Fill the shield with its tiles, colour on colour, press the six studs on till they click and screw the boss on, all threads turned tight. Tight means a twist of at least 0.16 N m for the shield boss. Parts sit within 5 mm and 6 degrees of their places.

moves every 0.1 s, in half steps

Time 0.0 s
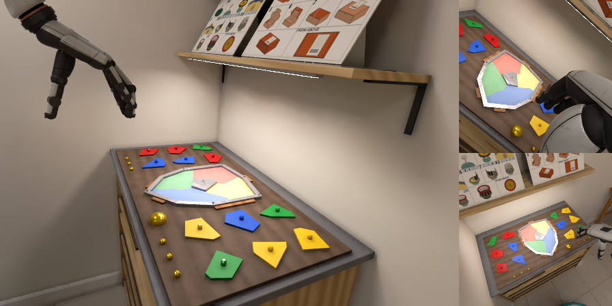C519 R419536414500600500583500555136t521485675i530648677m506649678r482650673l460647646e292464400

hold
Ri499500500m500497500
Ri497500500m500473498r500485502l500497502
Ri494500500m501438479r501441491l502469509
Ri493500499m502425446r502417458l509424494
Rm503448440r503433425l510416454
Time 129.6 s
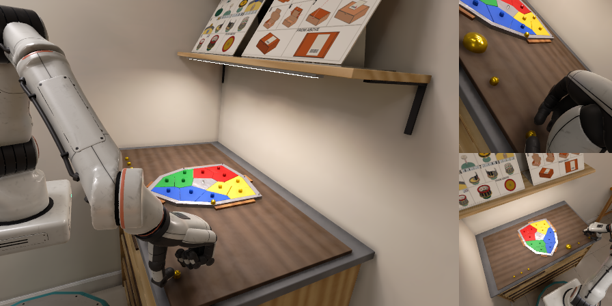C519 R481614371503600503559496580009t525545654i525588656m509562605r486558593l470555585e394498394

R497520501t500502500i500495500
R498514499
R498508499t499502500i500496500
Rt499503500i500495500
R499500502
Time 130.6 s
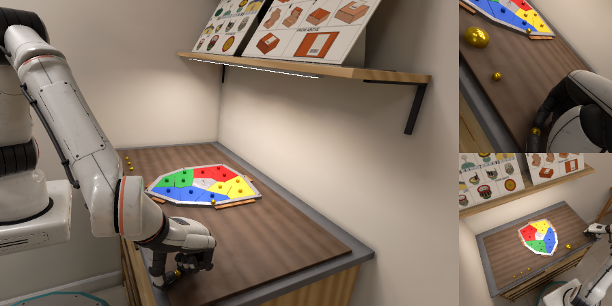C519 R481616371503600503559496580002t524548654i526582656m509562602r486558590l470556582e395499394

R499494502t500502500m500500496r500500497l501500497
R499488502
R504480509500498500500
R511474522
R523468543500494500500
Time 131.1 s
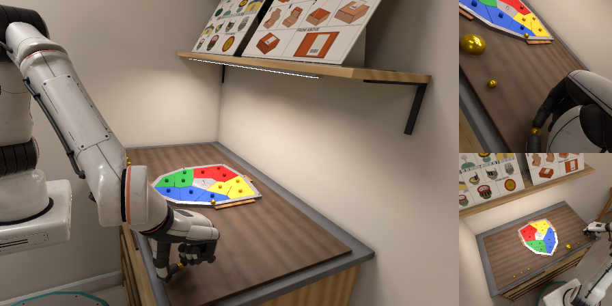C519 R482613373503600503559496581002t524548654i526582656m509562599r486557588l470556580e395498395

R535464563500492500500
R547466583500490500500
R557476599500488500500
R563486609500486500500
R565494610500486500500
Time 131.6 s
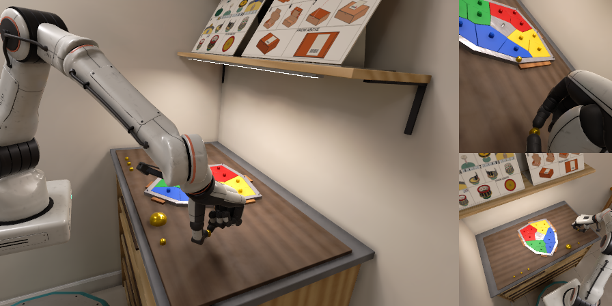C519 R497606399501600503549497587002t524548654i526582656m509562599r486557588l470556580e400498404

R566498613501486498500
R566500613502486496500
R565498610502486496500
R565498610501486498500
R565498610501486498500
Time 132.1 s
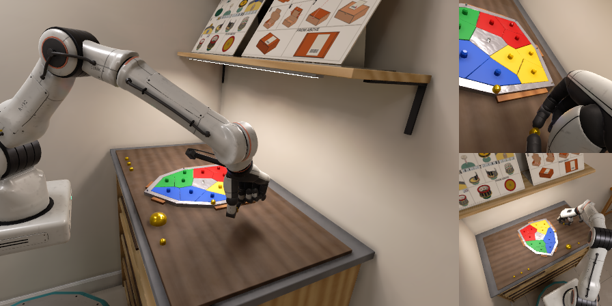C519 R516606429500600502536498593002t524548654i526582656m509562599r486557588l470556580e412504412

R565500610504486497500
R564500612504486497500
R563500609502486496500
R559502603502486496500
R552510587502488496500
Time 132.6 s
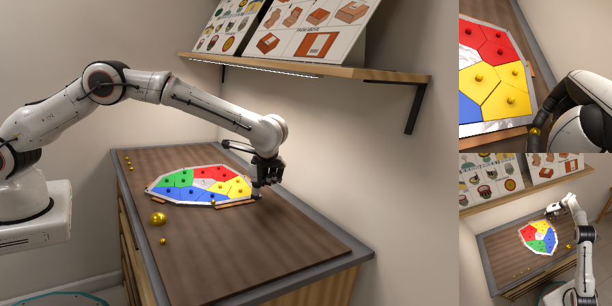C519 R533606458500600503523498597002t524549654i526582656m509562599r486558588l470556580e428520423

R539514568502492496500
R529516549502496496500
R518512527502498496500
hold
hold
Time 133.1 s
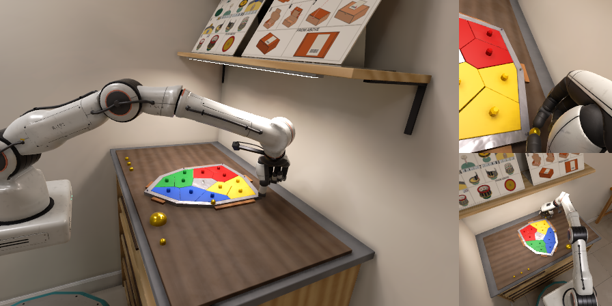C519 R538610467501600503520497598002t524549654i526582656m509562599r486558588l470556580e435531428

R499498497
hold
hold
hold
R497496496
hold
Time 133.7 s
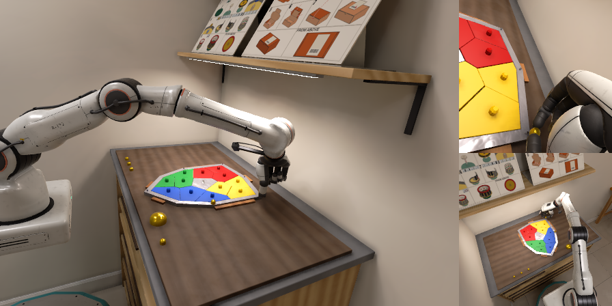C519 R539610467501600503520497598002t524549654i526582656m509562599r486557588l470556580e434530428

hold
hold
R491502504
R484504505502500501500
R487504504
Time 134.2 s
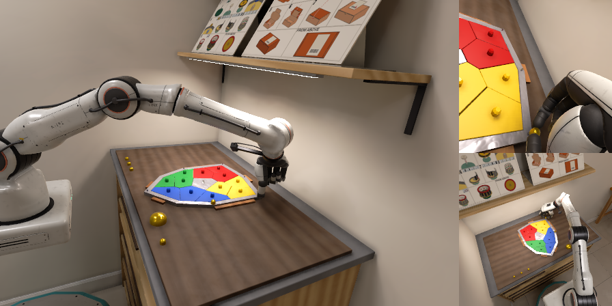C519 R537610467501600504520496598002t524549654i526582656m509562599r486558588l470556580e433528428

R496504500
R499504502
R497504501
R497506501
R498504499
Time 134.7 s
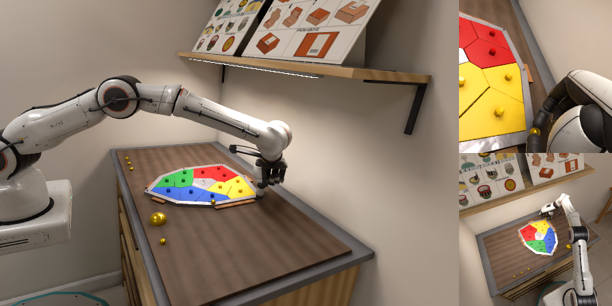C519 R537612468501600504520496598002t524548654i526582656m509562599r486557588l470556580e434529428

R498502499
hold
hold
Ri500499500
R498496499t499500500i500499500
Rt500499500i500501500
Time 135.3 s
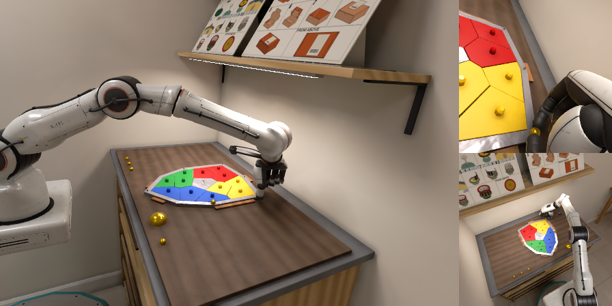C519 R537612468501600504520496598002t524548655i526582657m509562599r486558588l470556580e434529428

R498494499t500498500i500502500
R500488500t501497500i500503500
R500482500t500498500i499503500
R500482500i499503500m500500503r500500503l500500502
R500484500
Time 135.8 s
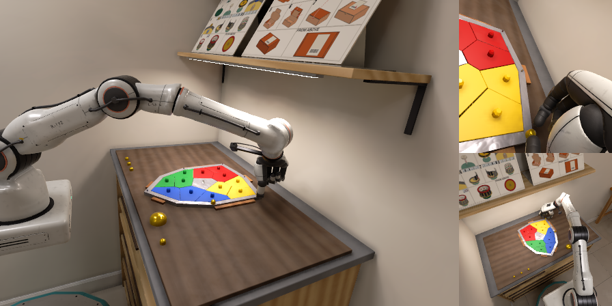C519 R537609467501600504520496598007t524546655i525586657m509562599r486557589l470556580e433529428

R497490501t500501500m500500503r500500503l500500502
Rm500500503r500500503l500500503
Rm500500503
Rm500500503l500499502
Rt500503500i500497500
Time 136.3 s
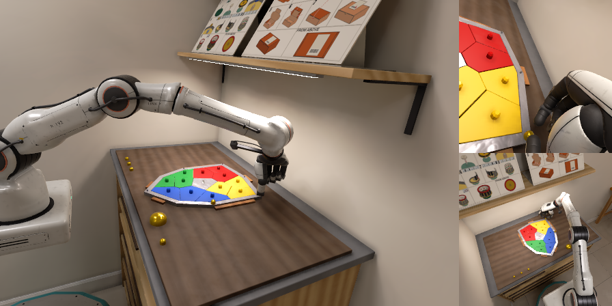C519 R537608468501600504520496598006t524546655i525587657m509561604r486557593l470556584e433528428

Rt500505500i501495500
Ri501495500
R498500499t500503500i501494500
Rt500503500i500495500
R498500499t500503500i500494500
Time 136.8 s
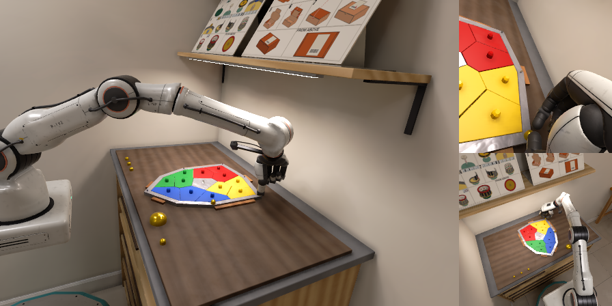C519 R537609467501600504520496598000t524553655i526579657m509561605r486557593l469555585e433528428

R497500501500498500500t500503500i500494500
R497502501t500504500
Rt500504500
R500504500t500504500i500499499
R498510499t501503498i501496497
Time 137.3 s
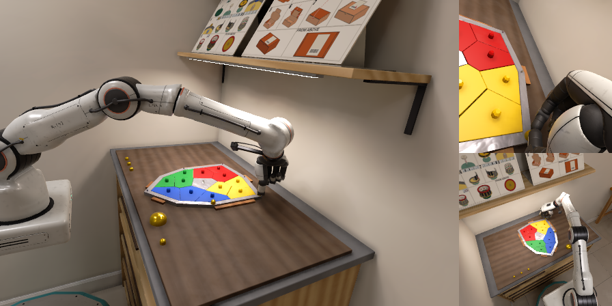C519 R537609468501600504519496598000t524557655i526575657m509561605r486557593l469555585e434529428

R498516499t501506496i502492495m500501497r499500497l501501497
R498524499t503517490i504481489m500500495r500500496l501501496
R496528498t504527484i506473482r500500496
R497532496t505528483i506472481m500500495r500500496l501501496
R496534495t505527484m500500495r500500496
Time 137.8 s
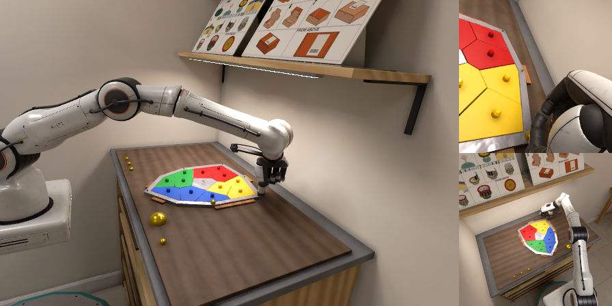C519 R537611468501600505519495598000t525559652i527573654m509562600r486557588l470556580e434530428

R496536495m500500496r500501496l501501497
Rm500500496r500501496l500501497
Rm500500496r499501496l500501497
Rm500500496r499501496l500501497
Rm500501496l500501497
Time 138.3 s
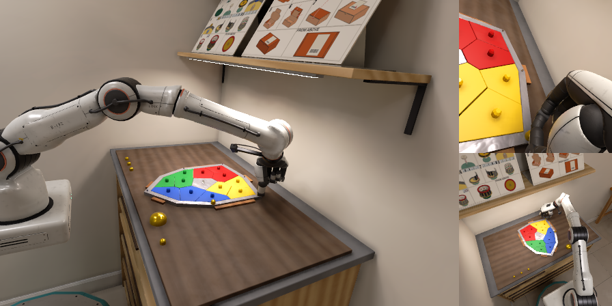C519 R537611468501600505519495598000t525559651i527573654m510562592r486558582l469559574e434530428

R496532495t505526485i506474483m500501498r500501498
R496516495t503517491i503484490m500500502r500500502l501499501
R496496495t501497500i500504499m499499510r500499508l501498505
R497482496t500483503i497518502m499499508r500499507l500499507
R496470495t500482504i497519503m500500507l500499505
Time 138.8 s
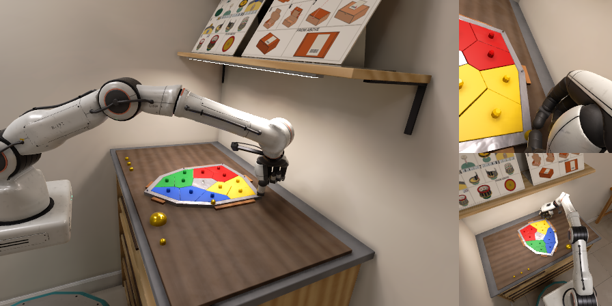C519 R537609468500600504519496598002t525549653i526585655m509561599r486558588l469557579e434530428

R486468488t499486503m500500503r500500503
R473480475m500500503r500500503l500500502
R455488456m500500505r500500503l500500502
R439496439r500500503l500500502
R424498425r500500503l501500502
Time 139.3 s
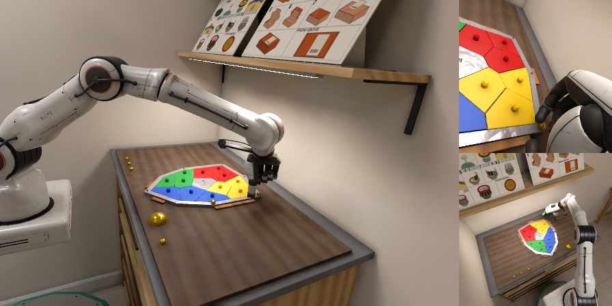C519 R526605457501600504519496598016t524540655i525593657m509561605r486558592l469557583e426517424

R412498414499500502500l501499502
R406496408
R404498407
R406500407
R406500407
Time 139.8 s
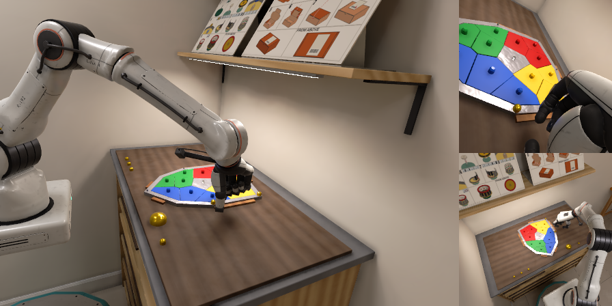C519 R502605432502600505520495598016t524540655i525593657m509561606r486558594l470556584e408501415

R407498409
R406498408
R408502408
R408506408
R418514419
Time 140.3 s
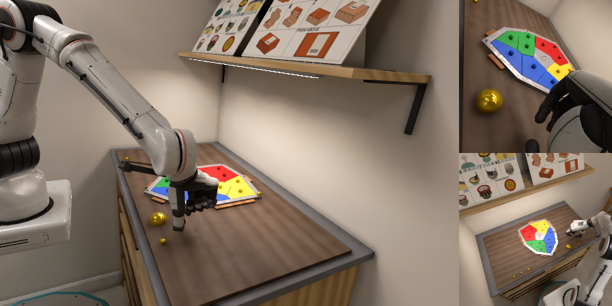C519 R477606408502600505520495598016t524540655i525593657m509561606r486558594l470556584e394493409

R430522430
R450526449
R467524467
R483514485
R494504495
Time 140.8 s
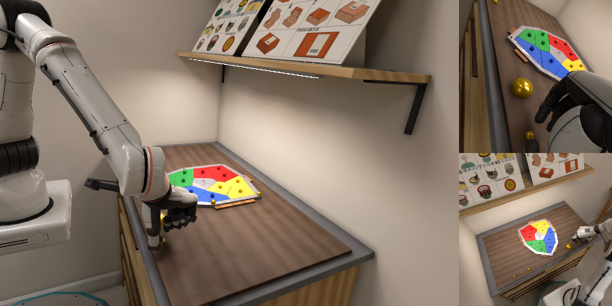C519 R467611398501600505519495598016t524540655i525593657m509561606r486558594l470556584e391493405

hold
hold
hold
hold
R499510502t500505500i500494500
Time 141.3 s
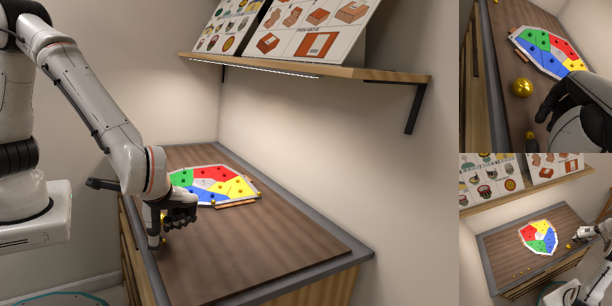C519 R467612398501600504519496598016t524540655i525593657m509561606r486558594l470556584e391493405

R499520502
R497522501i500494500
R498518499t500502500i501494500
R498512499t500502500i501494500
Rt500503499i501494499
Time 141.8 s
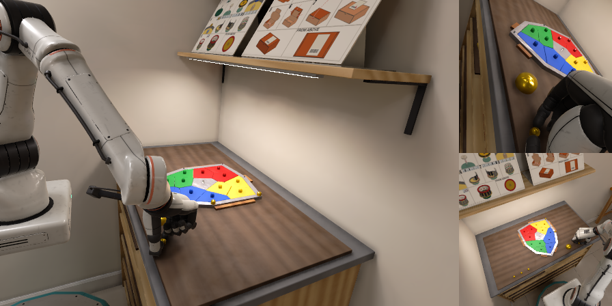C519 R467616398500600504519496598004t524546655i526583657m509561606r486558594l470556584e393494404

Rt500503500i500495500
Rt500504500i500495500
R499500502t500500499i500499499m500500499r500500499
Rm500500496r500500497l500500498
Rm500500496r500500496l500500496
Rt500503500i500498500m500500496r500500496
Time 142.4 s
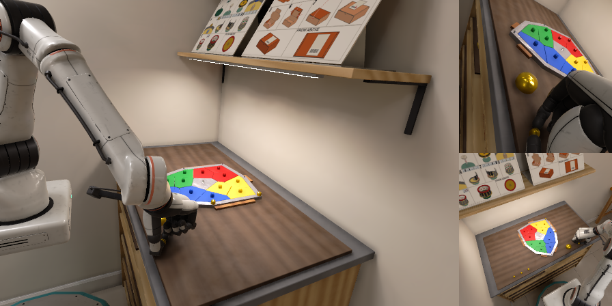C519 R467616398500600504519496598003t524547654i526580656m509562602r486557591l469556582e393494404

Rm500500497r500501497l501501497
hold
R497496501
R497488501
R503480508
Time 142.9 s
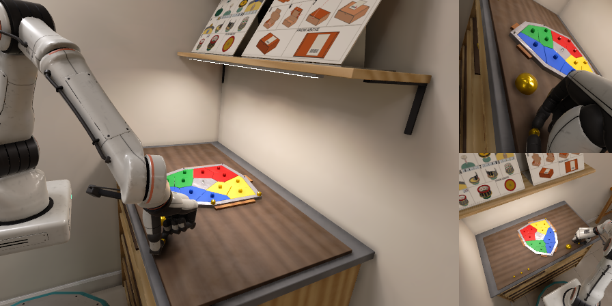C519 R467615398501600504519496598002t524548655i526580657m509562599r486558588l470557579e392494404

R511474522t501502499m500501499r500500499
R522470541
R534464560
R545468579500498500500
R552476595
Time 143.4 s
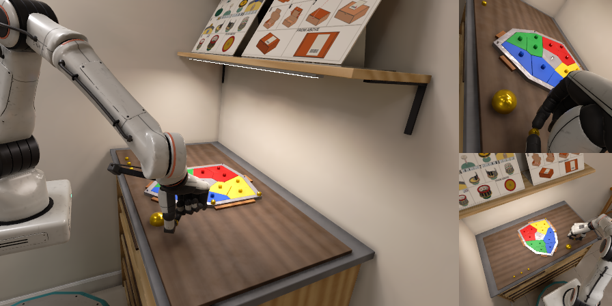C519 R473608408500600504519496598002t524548655i526580657m509562599r486558587l470557579e392492410

R558486606501498498500
R561494608501496498500
R560498610
R559498607502498496500
R559498607
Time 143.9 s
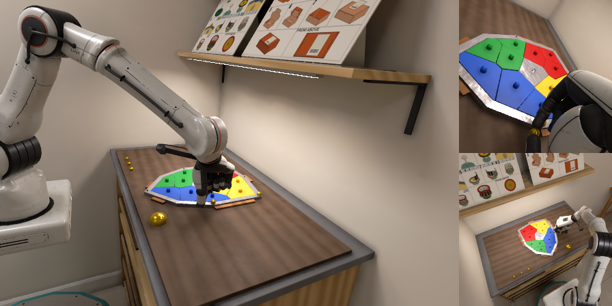C519 R491606439499600503516497599002t524548655i526580657m509562598r486558587l470557579e401495418

R560498610504498497500
R559498607
R559500607502498496500
R559500607
R559498607502498496500
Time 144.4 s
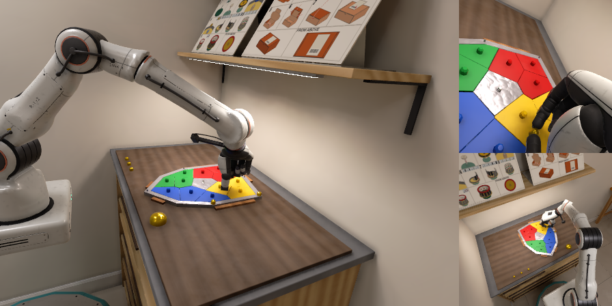C519 R508606469499600503514498599002t524548655i526580657m509562598r486558587l470557579e413504428

R561498608
R561500608503498495500
R557504599503498495500
R550508587502498496500
R538514567
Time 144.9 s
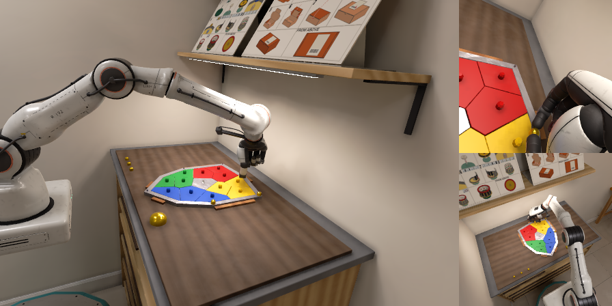C519 R523607497499600502511498599002t524548655i526580657m509562598r486558587l470557579e427520440

R526516545
R515512523504500497500
R507506508
hold
hold
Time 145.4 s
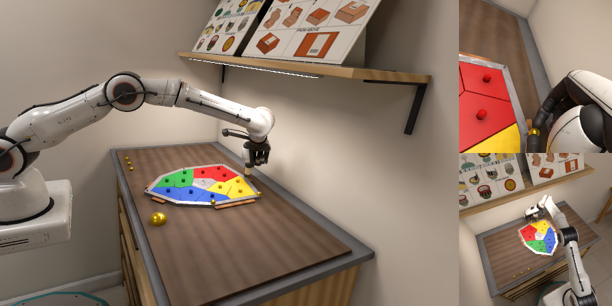C519 R527609504499600504511497599002t524548655i526580657m509562598r486558587l470557579e431527443

R499498497501500498500
R496500498
R488502501501500498500
R487502500
R491502500
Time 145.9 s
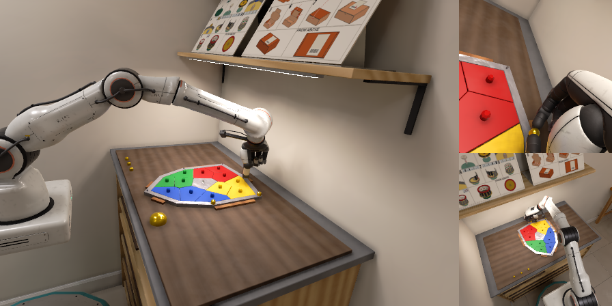C519 R526610504500600504511496599002t524548655i526580657m509562598r486558587l470557579e429525443

R498504499
R500506500
R498506499
R498504499
R498502499
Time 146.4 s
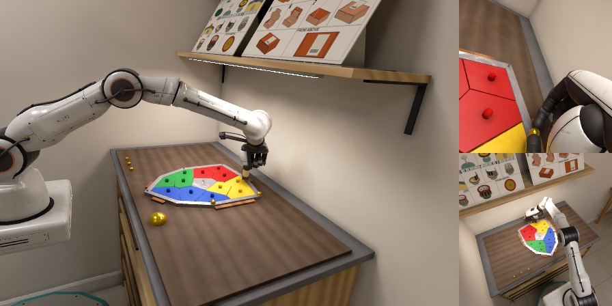C519 R526612504500600504511496599002t524548655i526580657m509562598r486558587l470557579e429525443

hold
hold
Rt500501500i501497499
hold
Ri500499499
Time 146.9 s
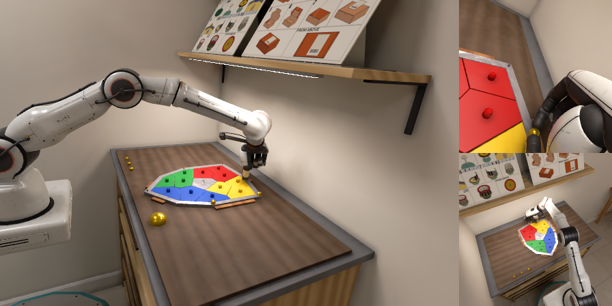C519 R526612504500600504511496599002t524547655i526580657m509562598r486558587l470557579e429525443

R498496499t500500499i499500500
Rt500499500i499501500
R498494499t500498500i500502500
R498492499t500498500i500503500
R501488498t500497500i499503500
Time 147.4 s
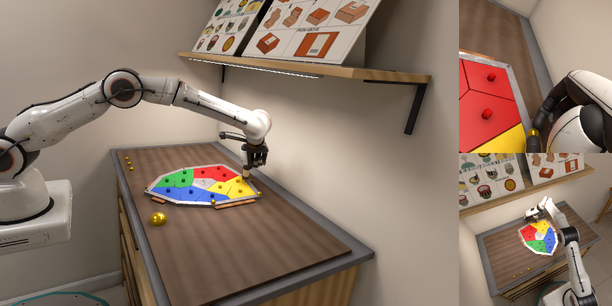C519 R526611504501600504511496599005t524546655i526582657m509562598r486558587l470557579e429525443

R501484498t500499500i499505500m500500503r500499503l500499502
R499484497t500501500m500499504r500500503
R498486499m499499505r500500503l500500502
Rm499500503r499500503l500500503
R498498499m500500503
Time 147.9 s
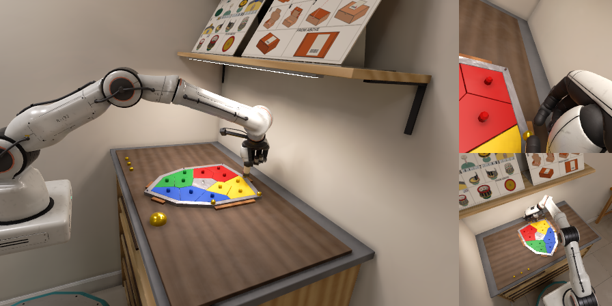C519 R526608504501600504511496599007t524546655i525588657m509561604r486558591l470556582e429524443

Rr500499502
Rm500500501l501500501
Rt500505500i501494500r500500501
R498500499
Rt500504500i501494499
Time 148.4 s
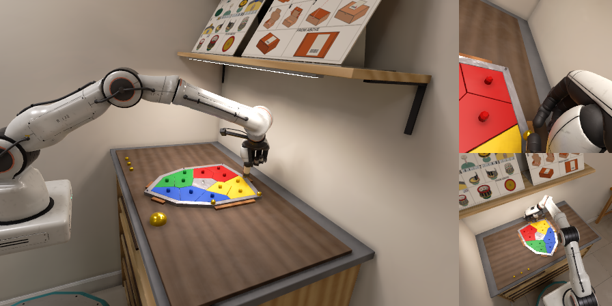C519 R526609504500600504511496599001t524550655i526583657m509561605r486557594l470556584e429525443

R496502498t500503500i501494499
Ri500494500
R498500499t500503500i500495500
Rt500504500i500495500
R498502499t500504500
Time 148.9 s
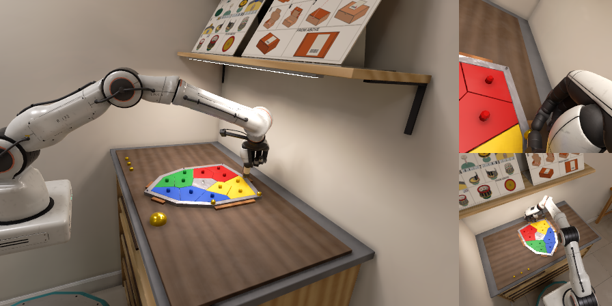C519 R526609504500600504511496599000t524555655i526575657m509561605r486557594l470556584e429525443

R498504499t500504500
R498506499t500501499i500499499
R498514499t501508495i502491495m500501499r500500498l500500499
R498522499t503519489i504480488m500500496r500500496l500500496
R498526499t505528483i506473481m500500495r500500496
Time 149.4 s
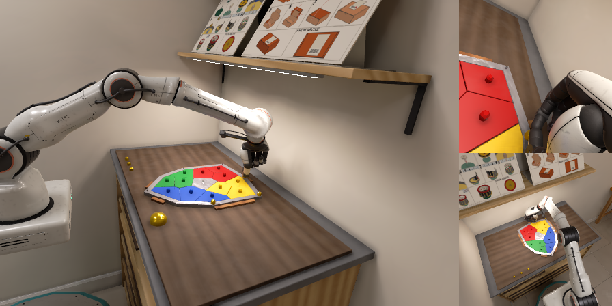C519 R526610504501600505511495599000t525557653i527572654m509562602r486557591l470556582e429525443

R497532496t505528483i506473481m500500495r500500496l501501496
R497536496m500500495r500500496l501501497
R497538496i506474483m500500496r500501496l501501497
Rm500500496r500501496l500501497
Rm500500496r500501496l500501497
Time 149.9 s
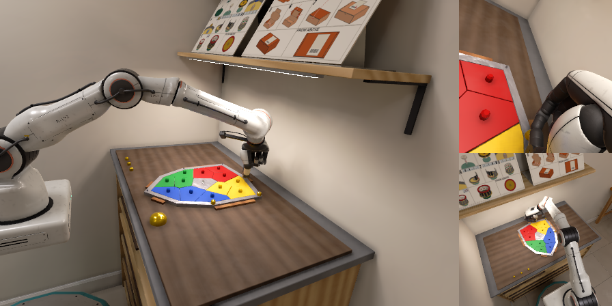C519 R526611504501600505511495599000t524558652i527572653m509562595r486558585l470558576e430526443

Rm500500496r500501496l500501497
Rm500501496r500501497l500501497
R497538496t505526485i506476485m500501496r500501496l500501497
R497526496t504522487i505481487m500500499r499500499l500500499
R496506495t502506495i502497496m500500503r500499503l501499502
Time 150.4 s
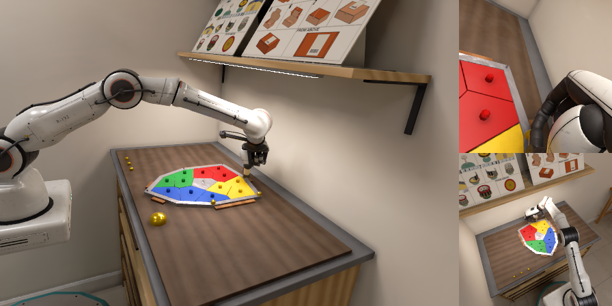C519 R526611504501600504511496599000t524558652i527572653m509562590r486558580l469559573e430526443

R497488496t500487501i498517502m500499511r500499510l501497508
R497474496t499479503i497524504m500499508r500499507l500498506
R488466501501498498500t499481504i497520504m499500509
R470476505500494500500t500491501i499508501m499500507r500500503l500500502
R449488512500490500500t500499500i499500500l501500502
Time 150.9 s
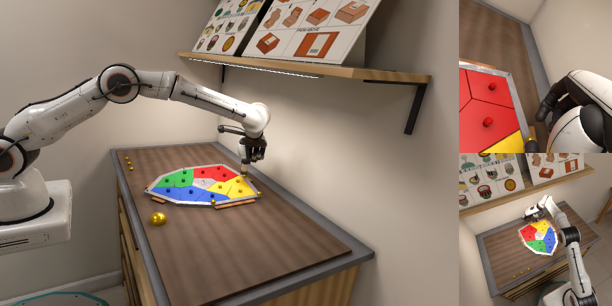C519 R522606504501600504508496600019t524538654i525595657m509561605r486557590l469556580e427522443

R426494516500484500500t500501500r500500503l501500502
R401498521500478500500r500500503l501500502
R381500526500474500500l500500503
R371498528499474502500t500501500
R368498529498472504500l500499502
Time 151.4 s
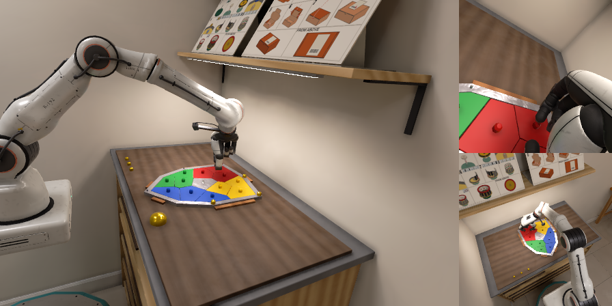C519 R493605511501600504487496599017t524539654i524595657m509561605r486557593l469556584e413506444

R368500529498470504500l501499501
R365500529498470504500
R365498529499472502500
R368498529501472503500
R365500529500470504500
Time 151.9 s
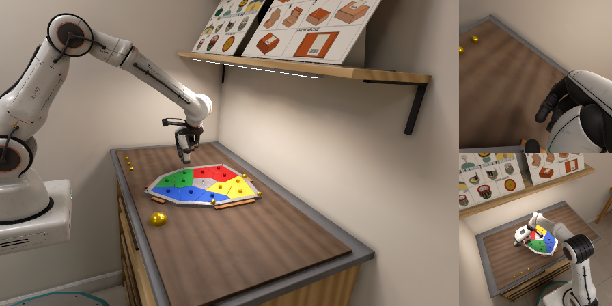C519 R457606519501600504461497592017t524539654i524595657m509561605r486557593l470555585e395495445

R368500529498472504500
R365500531498472504500
R365498531500470504500t500501500
R365500529500470504500
R368502529501472503500
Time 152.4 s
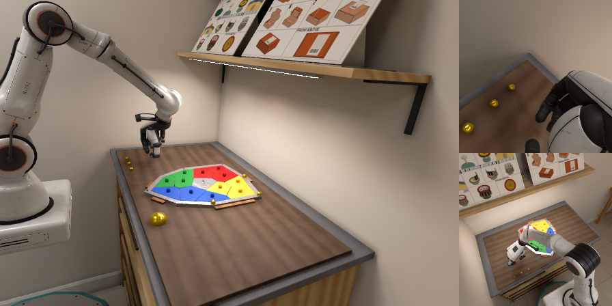C519 R421606528499600502438498578017t524540654i524595657m509561605r486557593l470555585e381489446

R378508527501474503500
R391516523501476503500
R414524519501482503500
R442524513501488503500
R465518507501492503500
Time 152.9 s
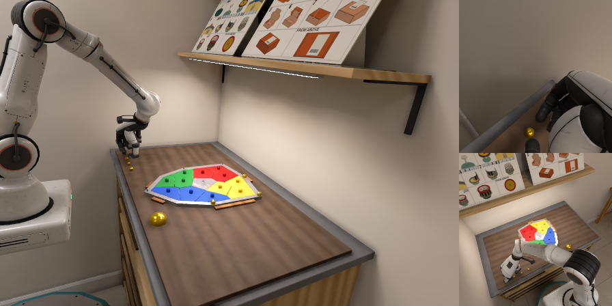C519 R397612533499600502425498566016t524540654i524595657m509561605r486557593l470555585e374488448

R487508503
hold
R501498498
hold
hold
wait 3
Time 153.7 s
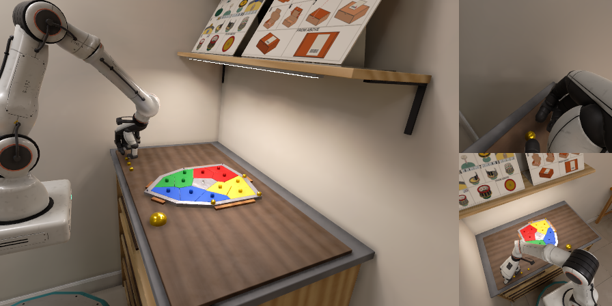C519 R396612533498600502425497566016t524540654i524595657m509561605r486557593l470555585e374488449

R502508496501500503500t500504500i500496500
R502516496
R501520498i500496500
R499518497t500502500i500496500
R499512497i500496500
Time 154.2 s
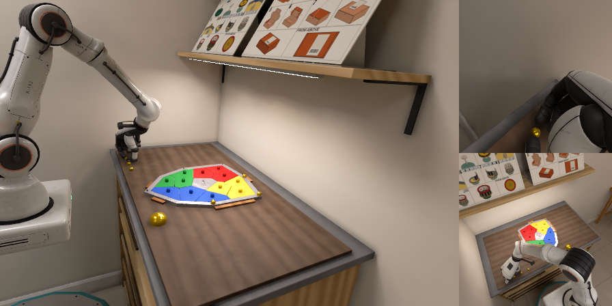C519 R396616533496600503425496566010t524545654i525590657m509561605r486557593l470555585e377489451

Rt500502500i500496500
Rt500502500i500496500
Rt500503500i500496500
R500502496i500496500
Rt500503501i500496501
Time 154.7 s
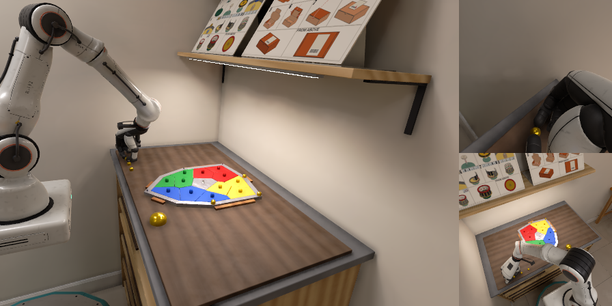C519 R396616533497600503425496566004t524548654i525586656m509561605r486557593l470555585e377489451

Ri500496501
Rt500503500i500495500
Rt500503500i500495500
R499496497t500500499i500499499
R502488496i500499499m500501497r500501498l500501497
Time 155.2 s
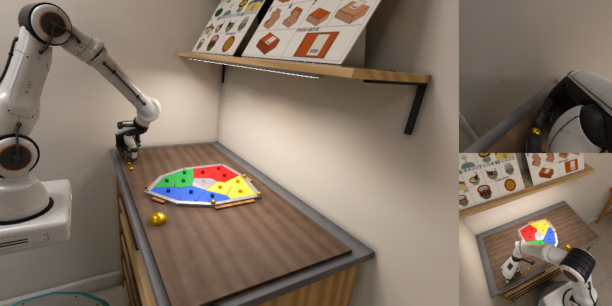C519 R396616533497600502425496566002t524549655i525583657m509561605r486557593l470555585e376489451

R515478497500502500500t501502499i501498499m500500496r500501496
R535470498500504500500m500500496l500500496
R559466499500508500500i500498500m500500496r499500497l500500497
R580466498500510500500
R602470499500512500500i500498499r500501498
